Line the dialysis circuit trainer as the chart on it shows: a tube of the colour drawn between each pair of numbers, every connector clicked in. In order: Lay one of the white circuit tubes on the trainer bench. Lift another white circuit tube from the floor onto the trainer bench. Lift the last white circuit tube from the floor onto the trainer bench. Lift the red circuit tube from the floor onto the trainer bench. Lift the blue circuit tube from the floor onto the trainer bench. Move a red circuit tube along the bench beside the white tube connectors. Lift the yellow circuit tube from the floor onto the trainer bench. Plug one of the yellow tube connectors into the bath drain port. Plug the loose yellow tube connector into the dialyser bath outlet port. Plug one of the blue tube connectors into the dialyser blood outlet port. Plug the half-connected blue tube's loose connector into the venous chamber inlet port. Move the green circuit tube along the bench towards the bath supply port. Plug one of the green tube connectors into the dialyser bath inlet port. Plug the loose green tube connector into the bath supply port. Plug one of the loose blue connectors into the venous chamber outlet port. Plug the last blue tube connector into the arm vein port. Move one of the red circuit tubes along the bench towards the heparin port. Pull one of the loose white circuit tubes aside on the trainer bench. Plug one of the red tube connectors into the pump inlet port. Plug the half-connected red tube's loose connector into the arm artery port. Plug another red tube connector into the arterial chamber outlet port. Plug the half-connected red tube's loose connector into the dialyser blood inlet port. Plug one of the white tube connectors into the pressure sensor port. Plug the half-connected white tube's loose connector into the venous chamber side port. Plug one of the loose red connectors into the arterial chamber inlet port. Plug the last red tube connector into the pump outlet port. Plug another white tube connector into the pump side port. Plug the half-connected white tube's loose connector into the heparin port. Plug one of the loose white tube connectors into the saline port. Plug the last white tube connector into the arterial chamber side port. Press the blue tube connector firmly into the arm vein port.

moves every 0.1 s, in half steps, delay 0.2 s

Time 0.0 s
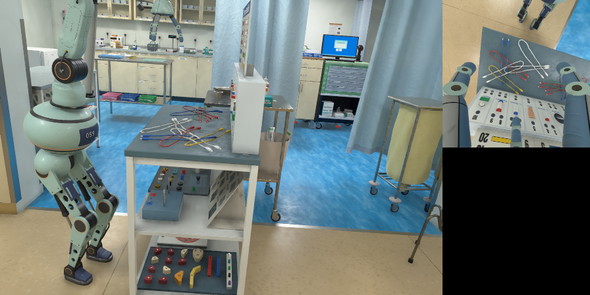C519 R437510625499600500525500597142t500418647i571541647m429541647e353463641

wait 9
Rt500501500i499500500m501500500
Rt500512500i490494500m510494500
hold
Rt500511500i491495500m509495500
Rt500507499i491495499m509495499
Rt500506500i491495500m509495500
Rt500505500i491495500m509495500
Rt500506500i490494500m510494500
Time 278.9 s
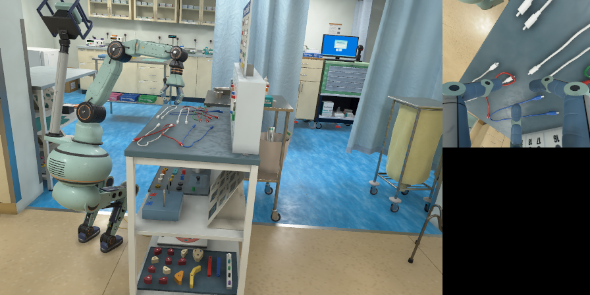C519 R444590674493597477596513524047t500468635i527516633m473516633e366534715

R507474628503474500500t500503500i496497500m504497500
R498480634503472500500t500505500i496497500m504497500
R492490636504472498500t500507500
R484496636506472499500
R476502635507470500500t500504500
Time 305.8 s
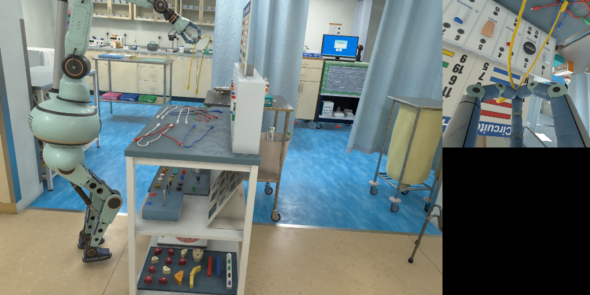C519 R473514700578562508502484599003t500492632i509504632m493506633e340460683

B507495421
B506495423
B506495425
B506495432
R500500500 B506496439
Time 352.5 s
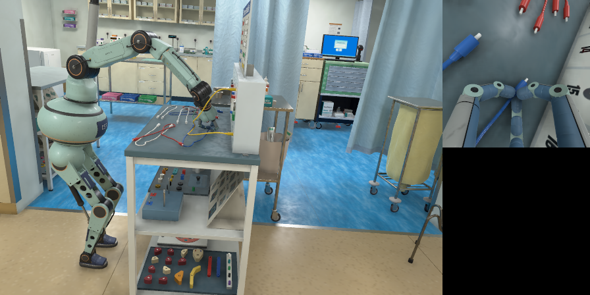C519 R495616660522582553596471506004t500489632i507504629m491506633e413517651

R500472497
R501468496
R504464491i496498498
R505464489
R505470489
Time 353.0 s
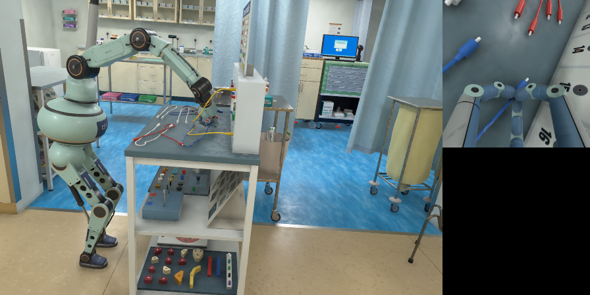C519 R495610659522582553596471506002t500490632i505503629m492507633e412513651

R503482492
R502492497
hold
hold
R498488499
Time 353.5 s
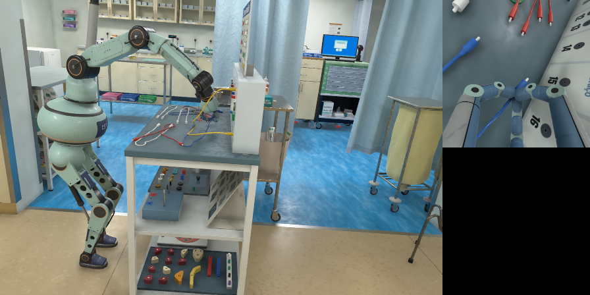C519 R496604657521582553596471506002t500490633i505503629m492507633e411512651

R498472496499502502500
R495460489497508505500
R491458481495514511500
R489464475487524518500
R488472469480532525500t500508495i495497497m510493492
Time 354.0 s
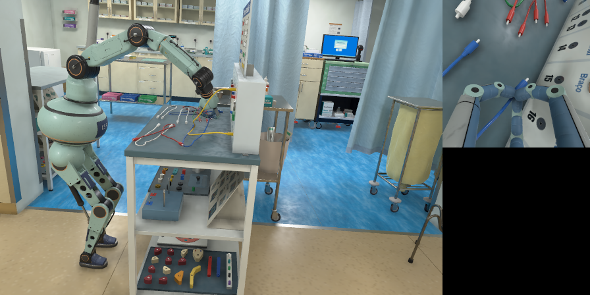C519 R496598655521583551596474502002t500490633i505503629m492507633e409507651

R489478467477538525500
R490486466472542522500t500509494i494497496m511492491
R492490467469542512500t500510493i493496495m513491489
R494496467467542506500m513490489
R497498466466542496500i492495495
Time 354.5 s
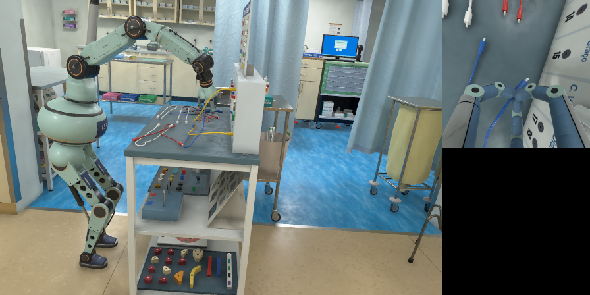C519 R492592646517595526596490474002t500490633i505503629m492507633e405499656

R502502470468540487500
R507506473468538480500
R512508476470536474500
R513508482475530470500
R514508488479524471500
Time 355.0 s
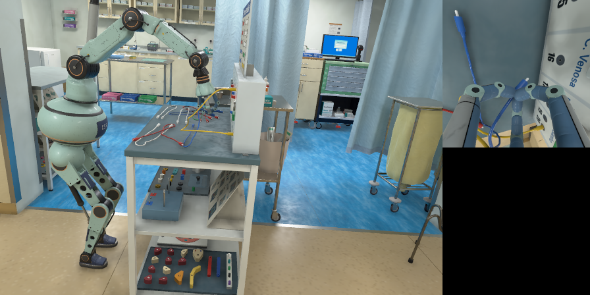C519 R493593636530595489578469445001t500490633i505503629m492507634e400491663

R513508492485518477500
R513508495488516479500
R512508496489514480500t500509494i494496496m512491490
R513508499491512481500i495497497m511492491
R511508498493512483500t500508494
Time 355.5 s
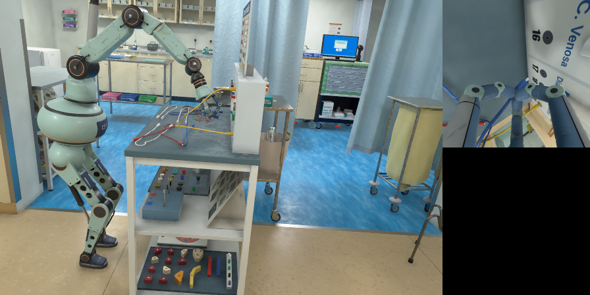C519 R497594632546583468556445439001t500490633i505503629m492507634e400490666

R512506496493512483500
R515506496493512483500
R518506498493512483500
R524508497493508485500
R530510496495506489500
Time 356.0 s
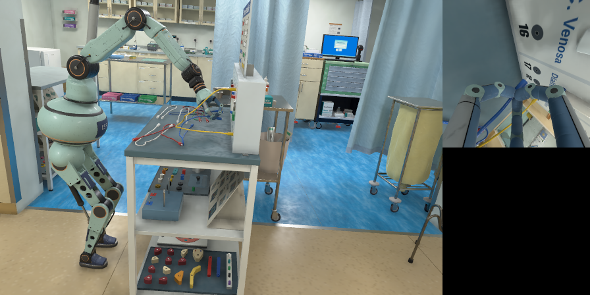C519 R501596631554572457540433438001t500490633i505503629m492507634e403494669

R530510496
R527508500
hold
R504500501
hold
